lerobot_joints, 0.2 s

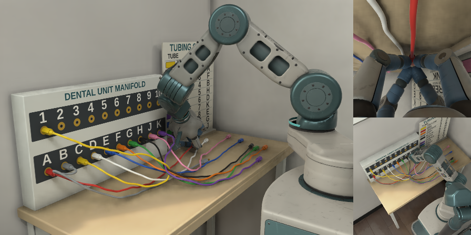R joints 54 -73 44 104 51 25 23, 583 -242 853, 19 -68 -71, 82 -29 50, 4, tips 0 -14 155, 16 0 156, 0 9 153, -9 0 153. Torso joints 563. Camera -70 745 1212, 58 -79 -23, -81 -59 -1
{"j1.pos": 53.7, "j2.pos": -72.8, "j3.pos": 44.0, "j4.pos": 103.7, "j5.pos": 50.6, "j6.pos": 24.6, "j7.pos": 23.1, "grip.pos": 3, "thumb_x.pos": 0.0, "thumb_y.pos": -14.5, "thumb_z.pos": 155.2, "index_x.pos": 16.3, "index_y.pos": 0.0, "index_z.pos": 155.9, "middle_x.pos": 0.0, "middle_y.pos": 8.7, "middle_z.pos": 152.9, "ring_x.pos": -8.6, "ring_y.pos": 0.0, "ring_z.pos": 152.5, "t1.pos": 562.9}

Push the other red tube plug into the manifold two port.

{"j1.pos": 53.5, "j2.pos": -72.7, "j3.pos": 42.2, "j4.pos": 104.0, "j5.pos": 51.2, "j6.pos": 25.6, "j7.pos": 21.9, "grip.pos": 0, "thumb_x.pos": 0.0, "thumb_y.pos": 4.9, "thumb_z.pos": 143.5, "index_x.pos": -15.7, "index_y.pos": 0.0, "index_z.pos": 134.0, "middle_x.pos": 0.0, "middle_y.pos": -14.8, "middle_z.pos": 135.6, "ring_x.pos": 14.4, "ring_y.pos": 0.0, "ring_z.pos": 136.2, "t1.pos": 563.0}
